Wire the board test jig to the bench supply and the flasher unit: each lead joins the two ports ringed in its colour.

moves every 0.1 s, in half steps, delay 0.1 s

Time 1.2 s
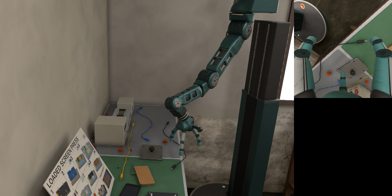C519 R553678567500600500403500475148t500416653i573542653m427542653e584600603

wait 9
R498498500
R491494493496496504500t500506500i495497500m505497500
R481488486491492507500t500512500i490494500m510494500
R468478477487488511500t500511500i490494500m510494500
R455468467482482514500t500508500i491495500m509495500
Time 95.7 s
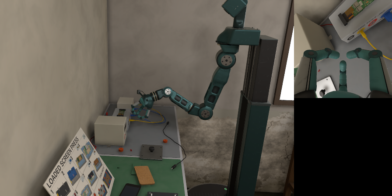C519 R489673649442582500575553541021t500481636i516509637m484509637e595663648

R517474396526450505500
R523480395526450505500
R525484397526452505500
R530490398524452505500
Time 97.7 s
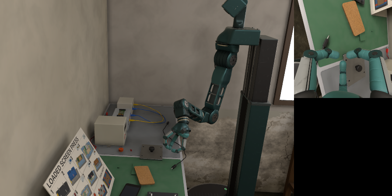C519 R536686563451581466423479561021t500481636i516509637m484509637e598663631

R544530485511468502500
R530522489508478500500
R519514494506486501500
R510506498
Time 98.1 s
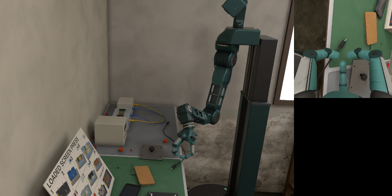C519 R546692560458582462412473540021t500481636i516509637m484509637e600663631

R504502499500496500500
R502500500
hold
hold
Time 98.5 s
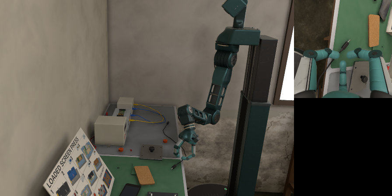C519 R547693559459583462411472536021t500481636i516509637m484509637e600663631

hold
R493508495500502500500
R487518488
R484526483502502500500
R482532481
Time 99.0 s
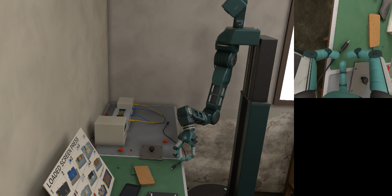C519 R546695558459583462411472537021t500481636i516509637m484509637e600663630

R487528486500502500500
R493520495
R498510498
R500506500
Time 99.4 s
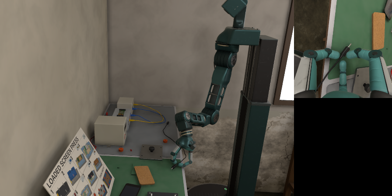C519 R543701555458583463412472538021t500481636i516509637m484509637e598662628

hold
R500502500
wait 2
R500504500t500504500i495497500m504498500
hold
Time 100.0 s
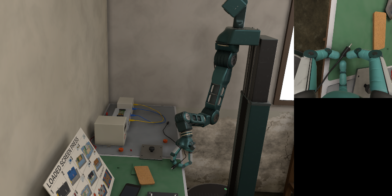C519 R543701555458583463412472538020t500482636i516509637m484509636e598662628

R500506498t500504500i495497500m504498500
Rt500504500i495497500m505497500
Rt500504500i495497500
R500504498t500504500i500500499m505497500
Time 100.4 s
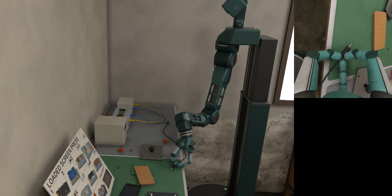C519 R543701555458583463412472538009t500487636i510506637m489507637e598662628

Rt500504500m505497500
Rt500501498i497498498m503498497
Rt500504497i493496497m505497495
Rt500505496i492495496m506497494
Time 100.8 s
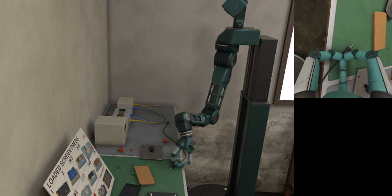C519 R543702555458583463412472538005t500489637i510506636m491505637e598662628

Rm507496494
R500502500t500505496i495497497
R500496500t500506496i495497497m508495494
R502486502i494497497
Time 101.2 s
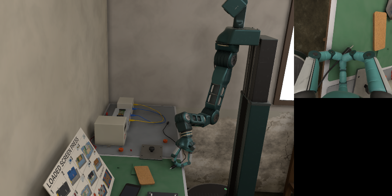C519 R543702555458583463412472538001t500490636i506503634m491505637e598662628

R502474502i495497497
R503470504t500505497i496498498m507496495
R503472504
R503478504
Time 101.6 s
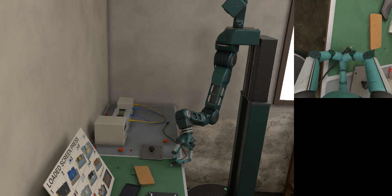C519 R544697556458583463412472538001t500490637i505503634m491505637e598662628

hold
hold
hold
R495486495500504500500
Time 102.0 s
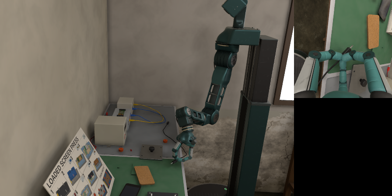C519 R544695556458583463412472538001t500490637i505503634m491505637e598662628

R488470490500510500500
R474448491498520498500
R460434496497528496500
R443432510495532497500
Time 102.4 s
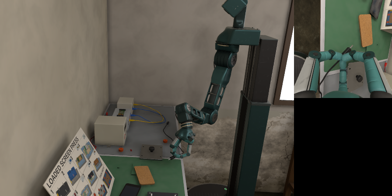C519 R540686555455583467416473547001t500490637i505503634m491505637e595661625

R432438527496532499500
R427452544496532499500
R424464557496530499500
R426476567496526501500
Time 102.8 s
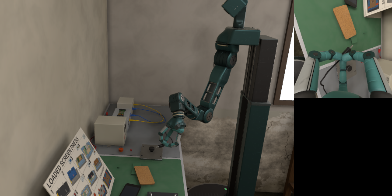C519 R525675562450583476429477566001t500490637i505503634m491505637e587657622

R427482573496524503500
R433490580496524503500
R438496583498524502500
R442502586498522502500
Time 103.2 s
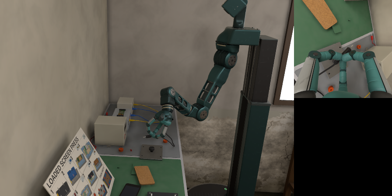C519 R510671578445582483442478579001t500490637i505503634m491505637e581656627

R445508589499522504500
R454520591501520504500
R462530590502518502500
R470540588502516502500
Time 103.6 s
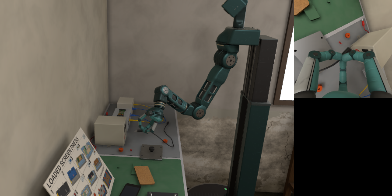C519 R499674598442581491456478587001t500490637i505503634m491505637e579657634

R475548587502516502500
R483556585504514501500
R486556579504512501500
R485550563502510502500
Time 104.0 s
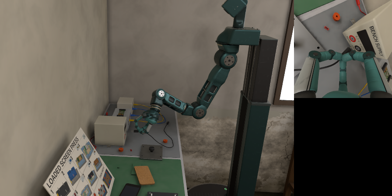C519 R494685616441580499465476591001t500490637i505503634m491505637e582659641

R481538545502506502500
R481522526
R484508512502502500500
hold
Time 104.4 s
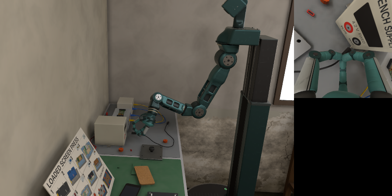C519 R490692625440580502469474591001t500490637i505503634m491505637e583659644

R496500499
hold
R500500500
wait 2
R494500501
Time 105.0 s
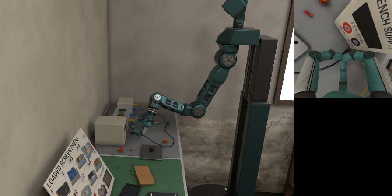C519 R489692625440580503469474592001t500490637i505503634m491505637e582659644

R488500501500498502500
R482500500
R482498500
R486498501
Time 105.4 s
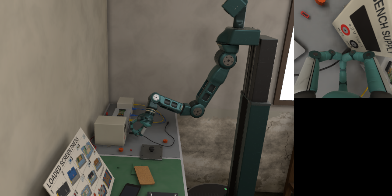C519 R486692625440580502469474591001t500490637i505503634m491505637e580658644

R492500502
R496500501
hold
hold
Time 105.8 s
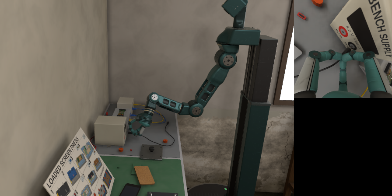C519 R485692625440580502469474591001t500490637i505503634m491505637e578657644

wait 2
R494500501t500507495i494497496m509495493
R490500500500500502500t500511492i489494491m515492488
R486500501501500504500t500516487i483490484m520488480
R484500501501500504500t500518485i481489481m523487477
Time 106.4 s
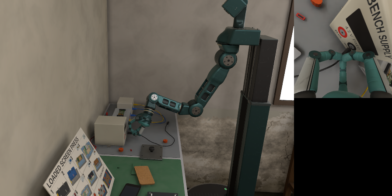C519 R484692625439579503469473591001t500490637i505503634m491505637e578657644

R484500501501500504500t500520483i480488479m525486474
R484500501t500520482i479488477m526485472
R480498502501500504500
R478498501
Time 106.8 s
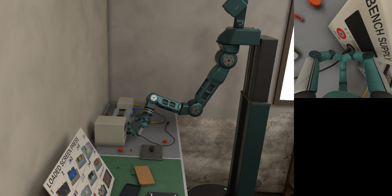C519 R483692625438579503469472591001t500490637i505503634m491505637e577656644

R478498501
hold
hold
R492498502
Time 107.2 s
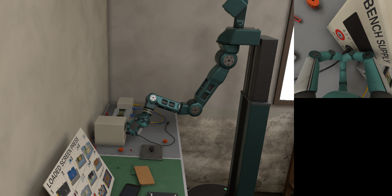C519 R482692625438578503469472591001t500490637i505503634m491505637e576656643

R498498500
R500498502
R502498502i479488478m525485473
Rt500514487i485492485m519489480
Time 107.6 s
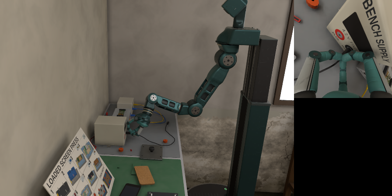C519 R482692626437578503469472591001t500490637i505503634m491505637e577656644

R502500500t500502496i499500497m505497493
Rt500493499i510506502m494503499
Rt500491501i512507503m493504500
Rt500491501i510506503m492505501
Rt500497501m496502501
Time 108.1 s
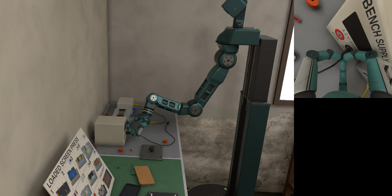C519 R482692626437578503470472591012t500484636i512507635m488507636e577656644

hold
Rt500501500
R500500500i501501501
R502498500
R508496500
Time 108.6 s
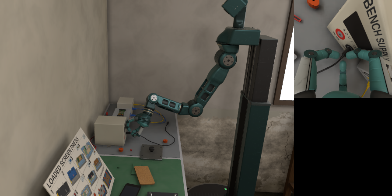C519 R482692625437578503470472591020t500482637i515509636m484509637e578657644

R512492499
R518480498
R522470499
R520470500
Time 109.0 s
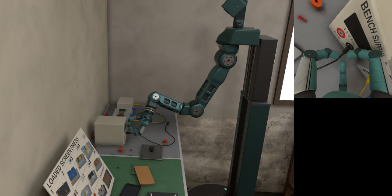C519 R485689625437578503470472591021t500482637i516509637m484509637e579657644

R514476499
R508486498
hold
hold
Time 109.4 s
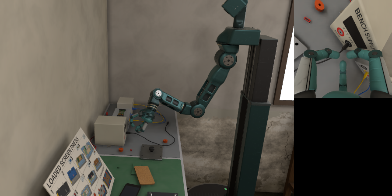C519 R488685625437578503470472591021t500482637i516509637m484509637e581658644

hold
Re502494502
Re504486501
Re508478500
Re508476500
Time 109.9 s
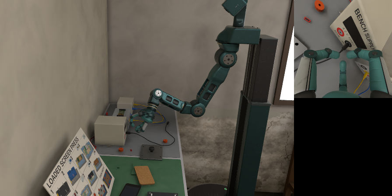C519 R488684625437578503470472591021t500482637i516509637m484509637e581657644

Re508478500
R500500500e504484501
Re502492502
hold
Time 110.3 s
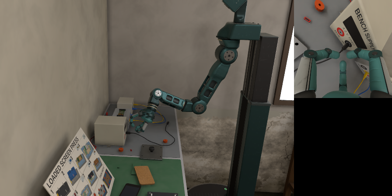C519 R488685625437578503469472591021t500482637i516509637m484509637e582652644

hold
hold
R503496505500506500500
R507490513500512498500
R513482524502522498500
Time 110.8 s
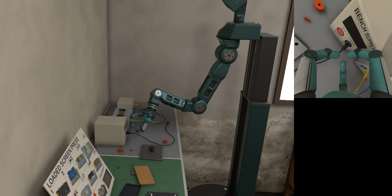C519 R488684626437578504471472591021t500482637i516509637m484509637e583652644

R520476535504532497500
R528472545503544495500
R536468556501552496500
R542470563499558496500
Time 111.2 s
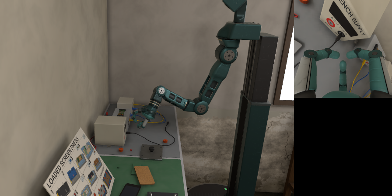C519 R492680633442579519492471595021t500482637i516509637m484509637e586653644

R547474566498562498500
R551482567498564498500
R553492568498564498500
R555502568498564498500
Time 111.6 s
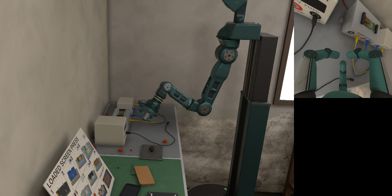C519 R503674648457581541533473590021t500482637i516509637m484509637e591655644

R557512566498562498500
R560524561497560496500
R559532557497558496500
R557536549498554498500
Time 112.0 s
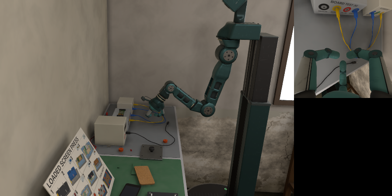C519 R516677662480582553570474567021t500482637i516509637m484509637e597657645

R557540545500550498500
R553540540500544498500
R550540534500540498500
R547538531502536498500
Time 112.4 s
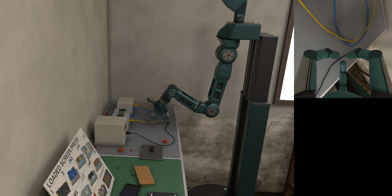C519 R528685672502583555589474537021t500482637i516509637m484509637e604658646

R542534526502532498500
R530524518500522500500
R521516510500514500500
R511508504
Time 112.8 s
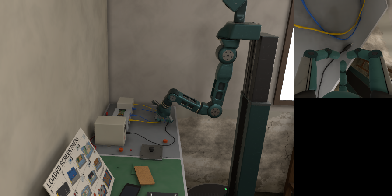C519 R538692678515583553595473515021t500482637i516509637m484509637e608658646

R504504501502502500500
hold
R500500500
hold
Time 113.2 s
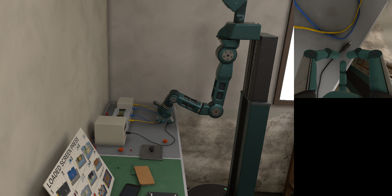C519 R539693679517583553595472512021t500482637i516509637m484509637e609659646

hold
R502508508
R506516517
R509526523
R511532524
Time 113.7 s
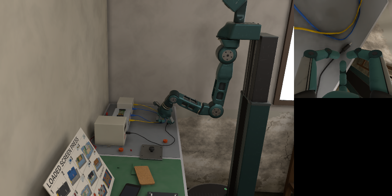C519 R540695680517583553595472512021t500482637i516509637m484509637e610659646

R508528519
R504520509500498500500
R501512504
R500508500
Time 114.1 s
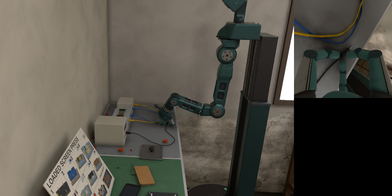C519 R541700684517583553595472513021t500482637i516509637m484509637e613659646

hold
hold
hold
Rt500505500i495497500m504498500
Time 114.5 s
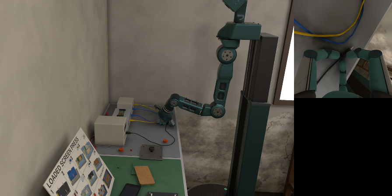C519 R541701684517583553595472513020t500482637i516509637m484509636e613659646

R498504500
R498504500t500505500m504498500
Rt500504500i495497500m504498500
Rt500504500i495497500m504497500
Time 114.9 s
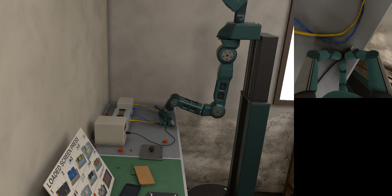C519 R541702684517583553595472513011t500487637i512507637m487508637e613659646

Rt500505500i499500500m504497500
Rt500505500m505497500
Rt500501498i497498498m503498497
Rt500504496i493496497m506496495
Rt500505495i492495496m507496494
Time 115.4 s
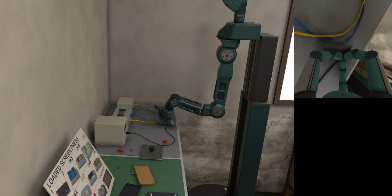C519 R541701684517583553595472513005t500491638i510506636m490506638e613659646

Rt500506496i492495496m508496494
R500502500t500506496i493496497m508495494
R500494500i494497497m509495494
R500486498t500507495i494496496m509495493
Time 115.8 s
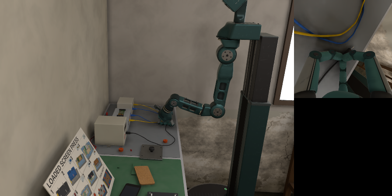C519 R541702684517583553595472513001t500491637i506503634m491505637e613659646

R497476496i495497496
R497470495t500506496i496498497m507496494
R499472496
R499480496
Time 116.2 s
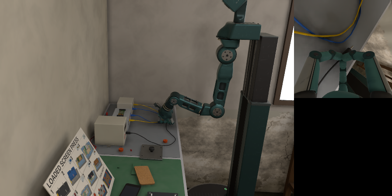C519 R541697683517583553595472513001t500490637i505503635m491505637e612659646

R500488498
hold
hold
hold
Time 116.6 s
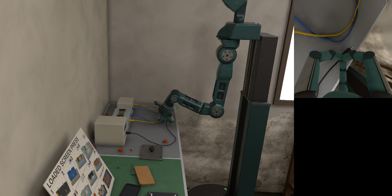C519 R541694683517583553595472513001t500490637i505503635m491505637e611659646

R493494487500496500500
R484484473500492500500
R472472453502486498500
R466464434502480498500
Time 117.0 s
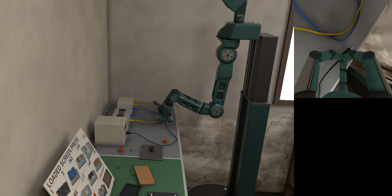C519 R539692679515583554595472517001t500490637i505503635m491505637e610659646

R463456420502476498500
R466452415500474498500
R467450413500474500500
R471450412498474500500t500507495i495497496m509495493
